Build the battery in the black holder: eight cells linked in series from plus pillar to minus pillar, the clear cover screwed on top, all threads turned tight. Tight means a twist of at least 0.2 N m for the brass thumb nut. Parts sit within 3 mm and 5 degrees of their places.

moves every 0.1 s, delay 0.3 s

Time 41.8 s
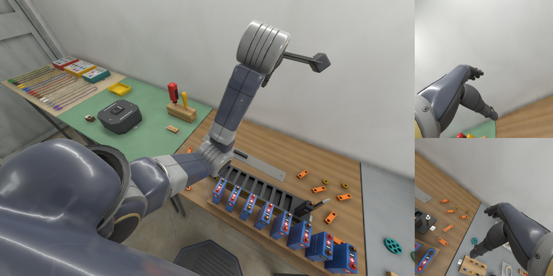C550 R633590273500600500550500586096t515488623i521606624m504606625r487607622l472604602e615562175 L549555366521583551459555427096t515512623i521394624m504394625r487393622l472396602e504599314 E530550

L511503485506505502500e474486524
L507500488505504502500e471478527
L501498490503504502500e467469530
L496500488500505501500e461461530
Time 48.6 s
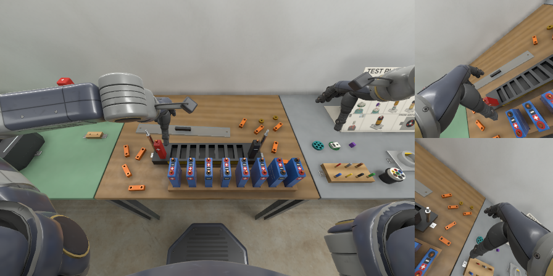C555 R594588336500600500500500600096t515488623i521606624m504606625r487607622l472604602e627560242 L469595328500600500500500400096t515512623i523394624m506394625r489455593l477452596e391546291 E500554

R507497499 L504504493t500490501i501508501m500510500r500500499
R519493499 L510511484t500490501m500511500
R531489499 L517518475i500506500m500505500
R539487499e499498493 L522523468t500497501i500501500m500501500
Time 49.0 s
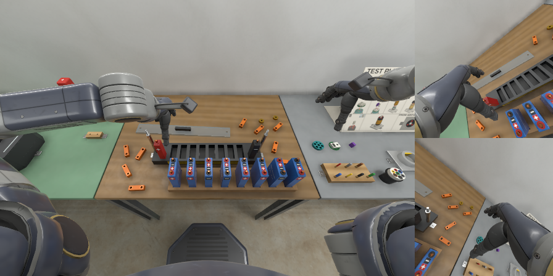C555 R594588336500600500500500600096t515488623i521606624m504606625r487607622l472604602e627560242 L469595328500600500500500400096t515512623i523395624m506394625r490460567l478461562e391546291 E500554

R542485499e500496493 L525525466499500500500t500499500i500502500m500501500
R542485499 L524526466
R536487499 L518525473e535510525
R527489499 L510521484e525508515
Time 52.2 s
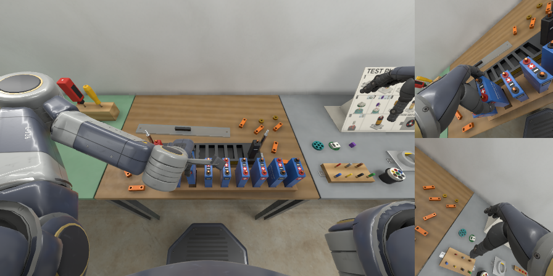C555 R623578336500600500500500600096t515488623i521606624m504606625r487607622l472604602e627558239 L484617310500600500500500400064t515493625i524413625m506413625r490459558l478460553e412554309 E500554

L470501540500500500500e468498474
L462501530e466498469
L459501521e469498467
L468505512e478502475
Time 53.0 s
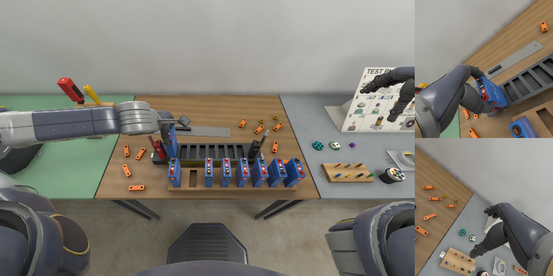C555 R624578336500600500500500600096t515488623i521606624m504606625r487607622l472604602e627559239 L463617337500600499500499400064t515493625i524413625m506413625r490458556l478458551e388551289 E500554

hold
hold
hold
L500497498
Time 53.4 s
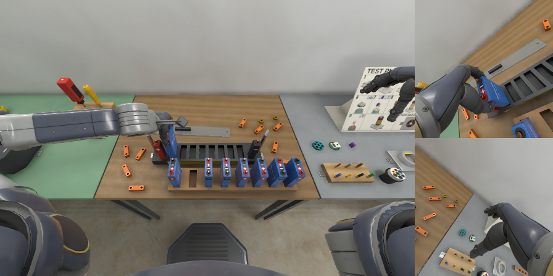C555 R624578336500600500500500600096t515488623i521606624m504606625r487607622l472604602e627558239 L462619337500600500500500400064t515493625i524413625m506413625r490458556l478458551e387552288 E500554

hold
L499500498501499499500
L499505498
L499509498500500500500
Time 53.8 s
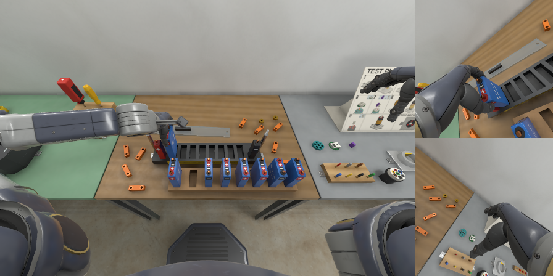C555 R624578336500600500500500600096t515488623i521606624m504606625r487607622l472604602e627558239 L462618337500600500500500400064t515493625i524413625m506413625r490458556l478458551e387551288 E500554

L500511499
L500513499
L500513499
L499508499
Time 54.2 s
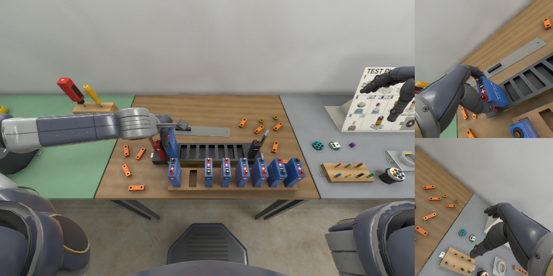C555 R624578336500600500500500600096t515488623i521606624m504606625r487607622l472604602e627558239 L462622337500600500501500400064t515493625i524413625m506413625r490458556l478458551e387554288 E500554

hold
L499498498
hold
L500499499t502477498i499511500m499510499r500499500
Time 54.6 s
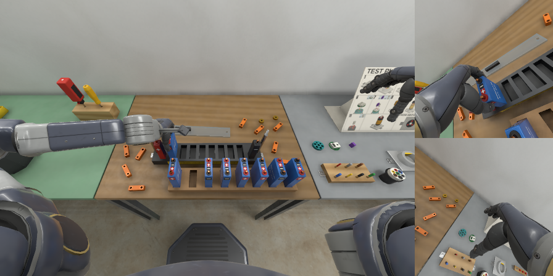C555 R624578336500600500500500600096t515488623i521606624m504606625r487607622l472604602e627558239 L462627337501600500501500400064t515493625i524413625m506413625r490458556l478458551e387558289 E500554

Lt500492500i500504500m500504500r500499500
Lt500501500i500499500m500499500r500501500
Lt500502500i500498500m500498500r500501500
Lt500503500i500497500m500497500
Lt500504500i500496500m500496500
L499497499t500507500i500493500m500493500r500501502l501502504e499494500
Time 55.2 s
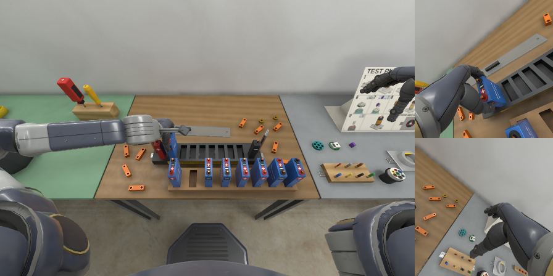C555 R624578336500600500500500600096t515488623i521606624m504606625r487607622l472604602e627558239 L462627337500600500501500400068t515494625i524412625m506412625r490458556l478458551e387558289 E500554

L499488499i500495500m500495500r500501506l500501503
L499477499r500501505l501502506
L499465499
L500458497r500499504l500500503e499473494
L501459488500504500500l500500502e496478489
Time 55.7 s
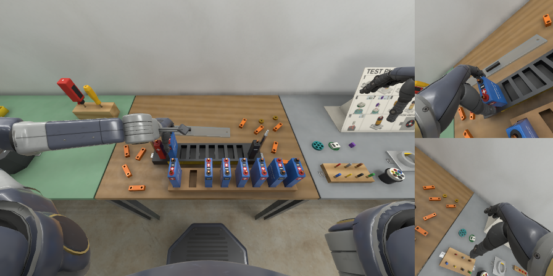C555 R624578336500600500500500600096t515488623i521606624m504606625r487607622l472604602e627558239 L462625337501600500501500400081t515501625i524405626m506405626r490459558l478460553e387556289 E500554

L504465478500508500500r500500502l500500502e492495487
L507479466500511500500r500500502e490505487
L509493457499514500500e491505487
L509499455499515500500r500501501l501500501e491502486
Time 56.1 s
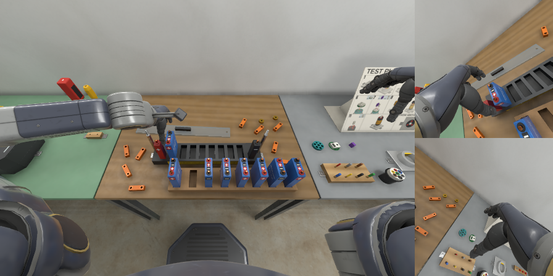C555 R624578336500600500500500600096t515488623i521606624m504606625r487607622l472604602e627558239 L462608335500600500498500400083t515502625i524405626m506405626r490459564l478460558e386546285 E500554

L509500457500515500500r500501501e493500487
L508500464500512500500
L506500473499510500500
L503500486499513500500
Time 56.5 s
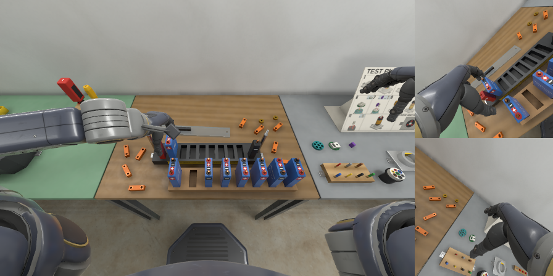C555 R624578336500600500500500600096t515488623i521606624m504606625r487607622l472604602e627558239 L466603318500600500479500402083t515502625i524405626m506404626r490459565l478461559e382548280 E500554

L500500495500519500500
L499500499499528500500
L499500499499535499500
L499499500501539499500
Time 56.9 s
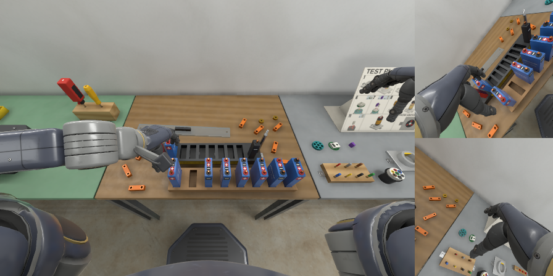C555 R624578336500600500500500600096t515488623i521606624m504606625r487607622l472604602e627558239 L469603307500600500464500407083t515502625i524405626m506404626r490460566l479461560e379549275 E500554

L499499500501540499500
L499500500501541500500e504529508
L499500499500545500500
L500500499500549500500
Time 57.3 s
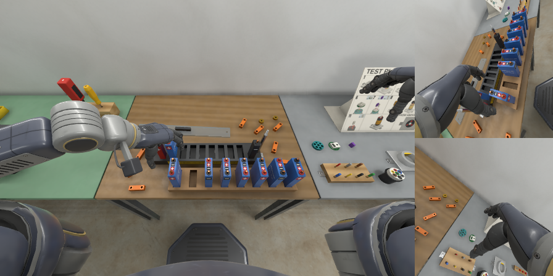C555 R624578336500600500500500600096t515488623i521606624m504606625r487607622l472604602e627558239 L469603307500600499422499437083t515502625i524405626m506404626r490460566l479461560e375557265 E500554

L500500499501551500500
L500500499501551500500e523506542
L499500498500550500500
L499499499500550500500e528497541
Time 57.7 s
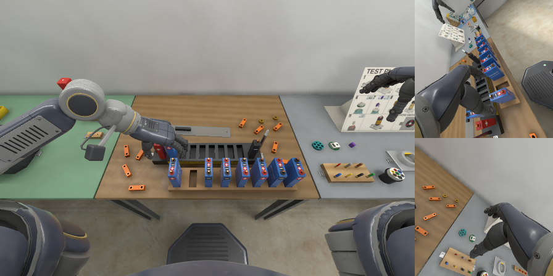C555 R624578336500600500500500600096t515488623i521606624m504606625r487607622l472604602e627558239 L469603307500600499401500489083t515502625i524405626m506404626r490460566l479461560e378569272 E500554

L500499499500550500500e532491541
L500500499501548500500e530472536
L499500499501544500500e526456529
L499499499500538500500e524453521
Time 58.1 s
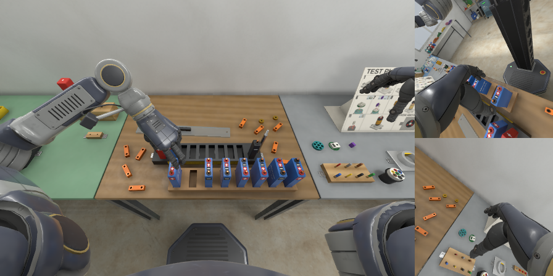C555 R624578336500600500500500600096t515488623i521606624m504606625r487607622l472604602e627558239 L469603307500600499427501568083t515502625i524405626m506404626r490460566l479461560e389570290 E500554

L499500498500528500500e520465514
L499503499500517500500e512479507
L498509499
L498516499500502500500
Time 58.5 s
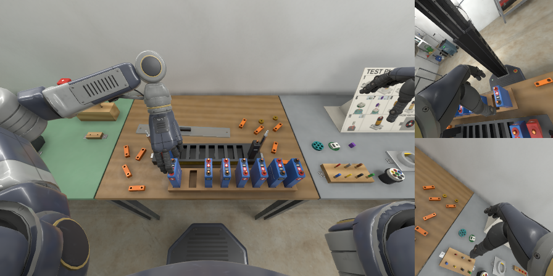C555 R624578336500600500500500600096t515488623i521606624m504606625r487607622l472604602e627559239 L469603307500600499484501599083t515502625i524405626m506404626r490460566l479461560e400555302 E500554

L499520499
L500521499e500508501
L500519499
L499514499
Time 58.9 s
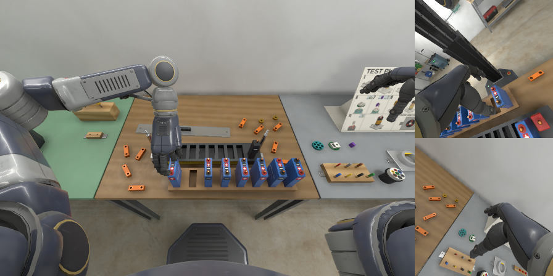C555 R623578336500600500500500600096t515488623i521606624m504606625r487607622l472604602e627558239 L469606307500600499500501600083t515502625i524405626m506404626r490460566l479461560e404551304 E500554

L499507499
hold
hold
L499508499501499499500
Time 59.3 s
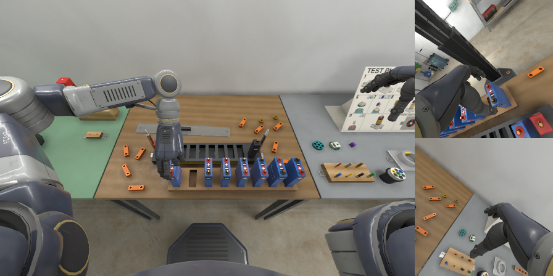C555 R623578336500600500500500600096t515488623i521606624m504606625r487607622l472604602e627558239 L469614307500600499500501600083t515502625i524405626m506404626r490460566l479461560e404554305 E500554

L500517499
L500521498
Re501500501 L500521499e502509502
Re501500501 L500518499e502506501
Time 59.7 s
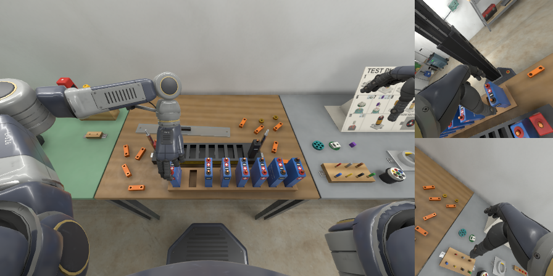C555 R624578336500600500500500600096t515488623i521606624m504606625r487607622l472604602e627558239 L469616307500600500500500600083t515502625i524405626m506404626r490460566l479461560e404556305 E500554

L499513499t500496500i500504500m500504500
L499508499t500489500i500512500m500512500
Lt500489500
L499500499t500489500i500510500m500511500
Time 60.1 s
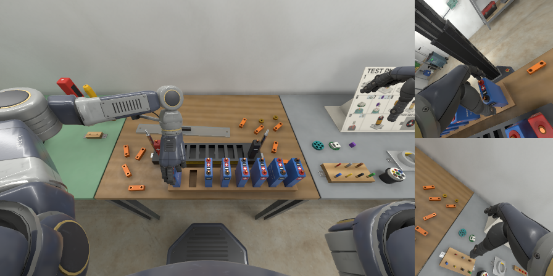C555 R624578336500600500500500600096t515488623i521606624m504606625r487607622l472604602e627559239 L469626307500600500499500600083t515502625i524405626m506404626r490460566l479461560e405561305 E500554

Lt500497500i500501500m500502499
Lt501486500i499506500m500506499r500500498l500500498
Lt501475498i499511500m500511498r500500497
Lt501472497i499513499m500513497l501500497
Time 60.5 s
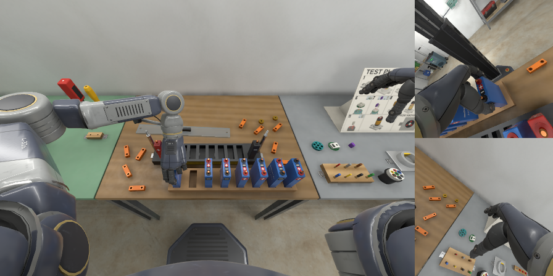C555 R624579336500600500500500600096t515488623i521606624m504606625r487607622l472604602e627559239 L469628307500600500499500600067t515495625i524413626m506413626r490460566l479461560e405563305 E500554

Lt501472496i499515499m500515497r500500497
Li499516499m500516497r500500497l501500498
Li499515499l500500498
L499497499r500500497l500500498
L499487499
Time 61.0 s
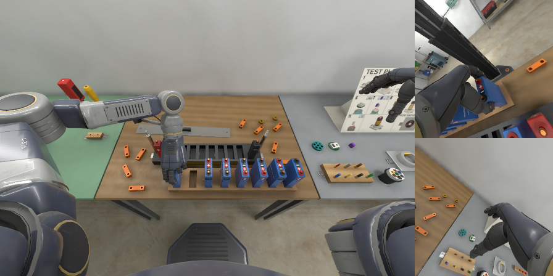C555 R624579336500600500500500600096t515488623i521606624m504606625r487607622l472604602e627559239 L469628307500600500499500600064t515493625i524414625m506413625r490460562l479461557e405563305 E500554

L499475498r500499497l500499498
Re501500501 L499470498e498483499
L499471499501499500500
L500481499500492500500t502472497r500499498l500499498
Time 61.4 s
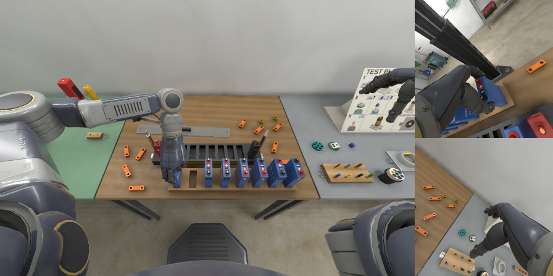C555 R624579336500600500500500600096t515488623i521606624m504606625r487607622l472604602e627559239 L469625307500600500499500600064t515493624i524414625m506414625r490460559l479460554e405562305 E500554

L499492499500482500500
L499499499500470499500e479500483
L499499499500461499500m499515498r499499499
L498498498500454500500e469500469
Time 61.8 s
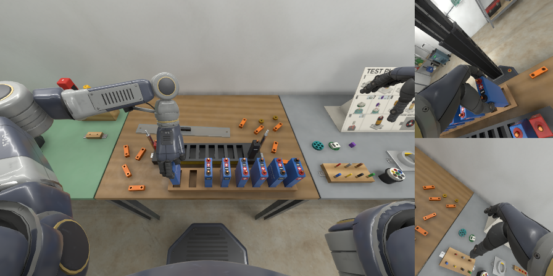C555 R624578336500600500500500600096t515488623i521606624m504606625r487607622l472604602e627559239 L469615307500600500491500600064t515493625i524414625m506414625r490459557l478459552e403556304 E500554

L499498498500452500500e468497464
L499498499500451499500e470494460
L499498499500450499500e474489458
L499498499500450499500e478483458
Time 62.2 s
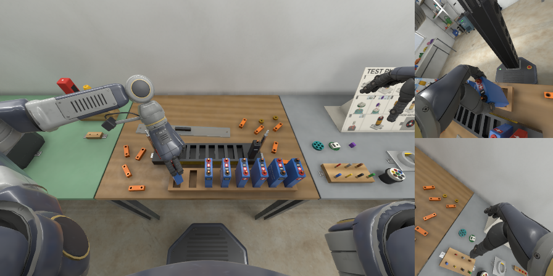C555 R624578336500600500500500600096t515488623i521606624m504606625r487607622l472604602e627559239 L469616307500600501435499576064t515493625i524414625m506414626r490458556l478459551e391557293 E500554

L500498499500452499500e486473464
L500498499500458499500e492475472
L500498498500463499500e496486479
L500498499500465500500e496495486
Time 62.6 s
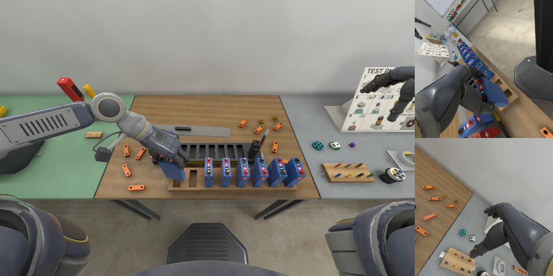C555 R624578336500600500500500600096t515488623i521606624m504606625r487607622l472604602e627559239 L469615307500600500401500512064t515493625i524414625m506414626r490458556l478459551e380551276 E500554

L500498499500467500500e499496493
L500498499500469499500e499508498
L500498498499469499500e496532502
Re501499501 L500498499500464500500e499558513
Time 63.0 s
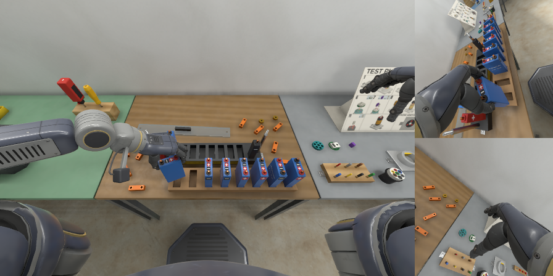C555 R624578336500600500500500600096t515488623i521606624m504606625r487607622l472604602e627559239 L469616307500600500410500457064t515493625i524414625m506414626r490458556l478459551e377544266 E500554

L500498500500459500500e511556531
L499497502501457500500
L499498501500459500500
L500498500500466500500
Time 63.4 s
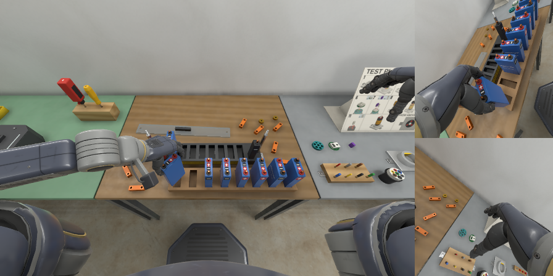C555 R624578336500600500500500600096t515488623i521606624m504606625r487607622l472604602e627559239 L470616306501600500442500419064t515493625i524414625m506414626r490458556l478459551e376557267 E500554

L500498499500476501500
L501498507500487502500
L504499519500495501500
L506499532t500471496m500514497r500499500e505497506
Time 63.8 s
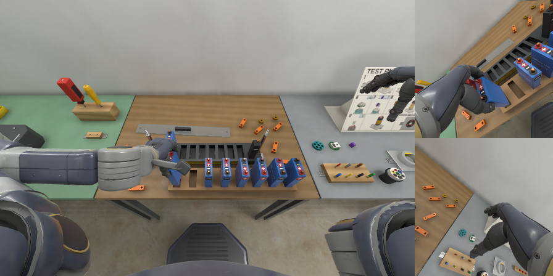C555 R624578336500600500500500600096t515488623i521606624m504606625r487607622l472604602e627559239 L470615307502600500488500401064t515494625i524414625m506414626r490458556l478459551e387569287 E500554

L506499543e505494505
L504499548e504502503
L501499547500500500500
L499502536
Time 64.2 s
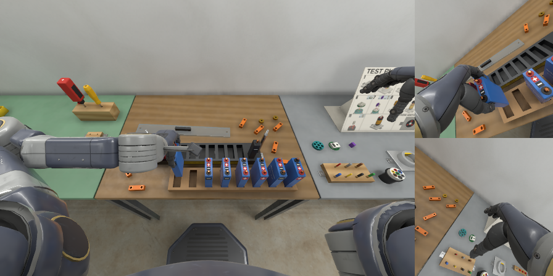C555 R624578336500600500500500600096t515488623i521606624m504606625r487607622l472604602e627559239 L472615317501600500501500400064t515493625i524414625m506414626r490458556l478459551e393570294 E500554

L499507521
L499508508
L499503502
hold
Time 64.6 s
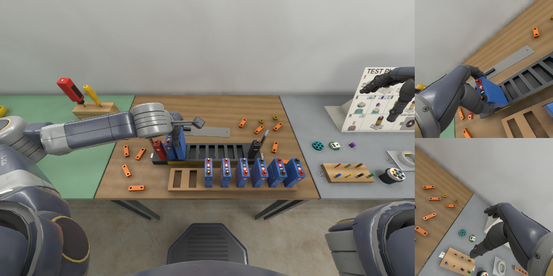C555 R624578336500600500500500600096t515488623i521606624m504606625r487607622l472604602e627559239 L473617335500600499501499400064t514493625i524414625m506414625r490457556l478459551e394571295 E500554

hold
hold
L500497498500499500500
L500497498500499501500
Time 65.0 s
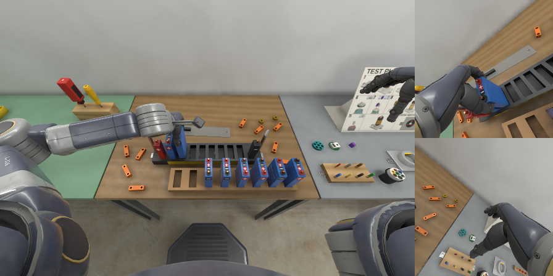C555 R624578336500600500500500600096t515488623i521606624m504606625r487607622l472604602e627559239 L473619337501600500501500400064t514493625i524414625m506414625r490457556l478459551e395572295 E500554

L500500499t502471496
L500504499
L500509499
L499511499
L499513499e499506498
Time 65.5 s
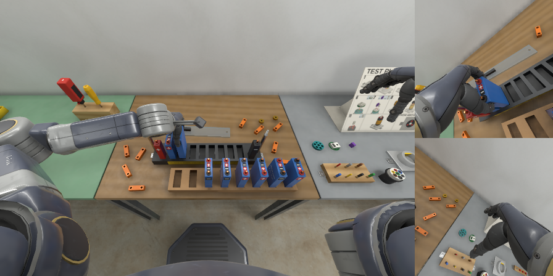C555 R624578336500600500500500600096t515488623i521606624m504606625r487607622l472604602e627559239 L473619337500600500501500400064t514493625i524414625m506414625r490457556l478459551e395572296 E500554

L499513499e501504499
L499508499e500503499
Le501501500
L499498498
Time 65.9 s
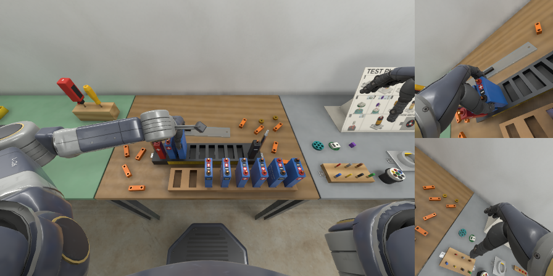C555 R624578336500600500500500600096t515488623i521606624m504606625r487607622l472604602e627559239 L473623337500600500501500400064t515493625i524414625m506414625r490457556l478459551e396575295 E500554

hold
L499499499t502478498i499511499m500511498
Lt501493500i500504500m500504500
L499498499t500501500i500499500m500499500
Lt500502500i500498500m500498500
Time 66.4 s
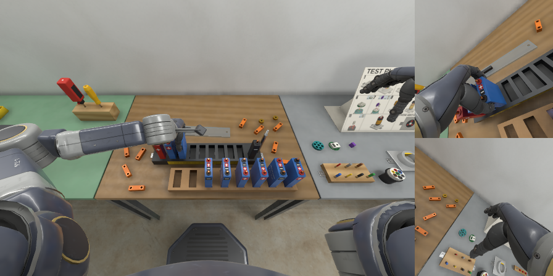C555 R624578336500600500500500600096t515488623i521606624m504606625r487607622l472604602e627559239 L473627337500600500501500400065t515493625i524414625m506414625r490457556l478459551e396576295 E500554

Lt500503500i500497500m500497500
Lt500503500i500496500m500496500
L499498498t500506500i500493500m500493500r500501502l500501501
L499488499r500502506l501502505
L500476499t500503500r500501504l500501504
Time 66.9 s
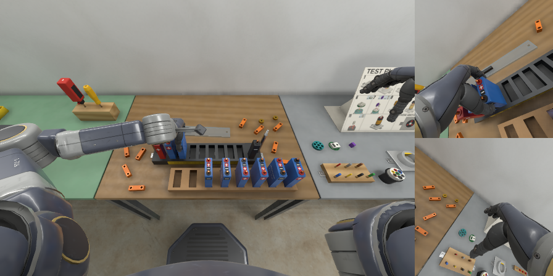C555 R624578336500600500500500600096t515488623i521606624m504606625r487607622l472604602e627559239 L473626337500600500501500400071t515497625i524411625m506411626r490457556l478459551e395576295 E500554

L503465497r500501503l500501503e503481508
L508460494r500500502l500500502e507479512
L521467488e521483521
L534480481r500500502l501500502e533488528
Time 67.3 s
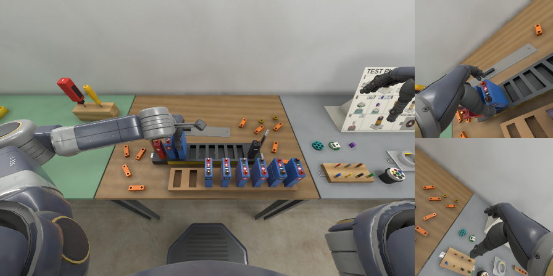C555 R624578336500600500500500600096t515488623i521606624m504606625r487607622l472604602e627559239 L473619337500600500502500400082t515502625i524405625m506405626r490459561l478460555e396574296 E500554

L541490478r500500502e543493530
L543496477r500500502l500500502e546496528
L543499477r500500502l500500502e549497524
L542500476e550481520
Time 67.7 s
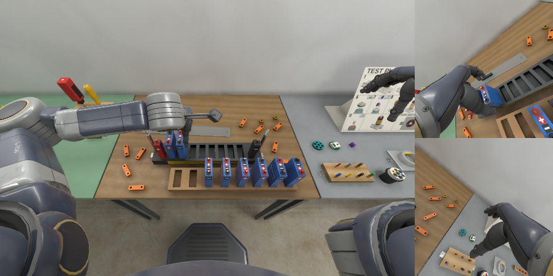C555 R624578336500600500500500600096t515488623i521606624m504606625r487607622l472604602e627559239 L484607331500600500501500400082t515502625i524405625m506405626r490459563l478461557e404566304 E500554

L542502476r500501501e551469515
L542502476e553469510
L542501477e554480505
L542502477e551493502
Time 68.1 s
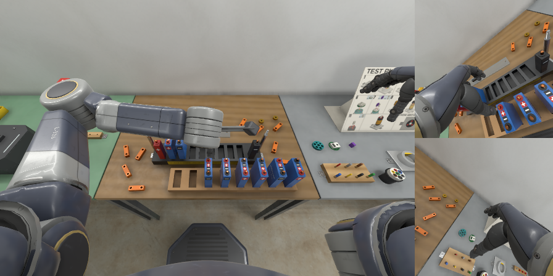C555 R623578336500600500500500600096t515488623i521606624m504606625r487607622l472604602e627558239 L503607321499600500501500400082t515502625i524405625m506405626r490459565l478461559e426562315 E500554

L541504477500501499500e550491497
L537507479e545490494
L524513487e530499495
L509518493e513506498
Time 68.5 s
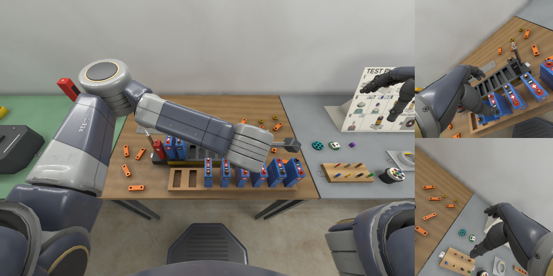C555 R623578336500600500500500600096t515488623i521606624m504606625r487607622l472604602e626559239 L520608313499600500502500400082t515502625i524405625m506405626r490460566l478461559e449553318 E500554

L500513497e503507500
hold
hold
hold
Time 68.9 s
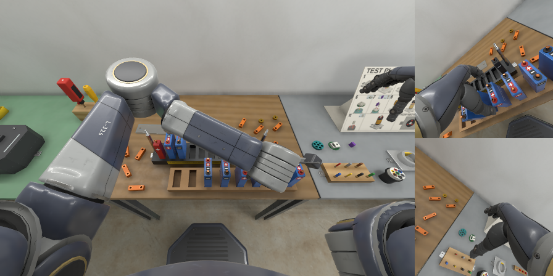C555 R623578336500600500500500600096t515488623i521606624m504606625r487607622l472604602e626558239 L531614307500600500501500400082t515502625i524405625m506405626r490460566l478461559e463551316 E500554

L500508499
L500517499
L499521499
L498521500
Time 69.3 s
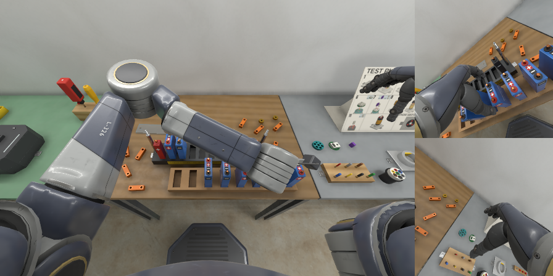C555 R623578336500600500500500600096t515488623i521606624m504606625r487607622l472604602e626558239 L531615307500600500501500400082t515502625i524405625m506405626r490460566l478461559e463552316 E500554

L499518499e502508500
L499514499t500497500i500504500m500504500e502504500
L499507499t500489500i500512500m500512500
L499503498t500489500i500512500
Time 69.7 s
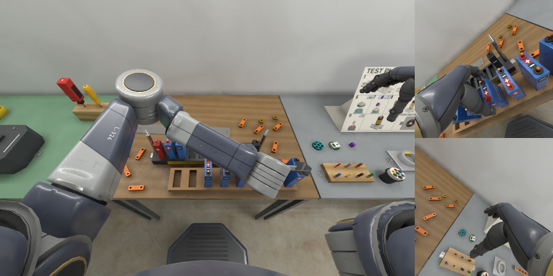C555 R623578336500600500500500600096t515488623i521606624m504606625r487607622l472604602e626558239 L531624307500600500501500400082t515502625i524405625m506405626r490460566l478461559e464557316 E500554

Lt500489500i500510500m500510500
Lt500497500i499502500m500502499
Lt501486500i499507500m500507499r500499498l501500498
Lt501475498i499512499m500511497r500500497
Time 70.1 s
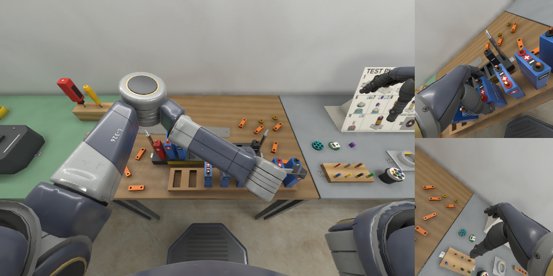C555 R623578336500600500500500600096t515488623i521606624m504606625r487607622l472604602e626559239 L531628307500600500501500400067t515495625i524414625m506413626r490460566l478461559e464559316 E500554

Lt501473497i499514499m500513497l501500497
Lt502472497i499516499m500516498r500500497
Lm500515498r500500497l501500498
Ll501500498
L499497499r500500497l500500498
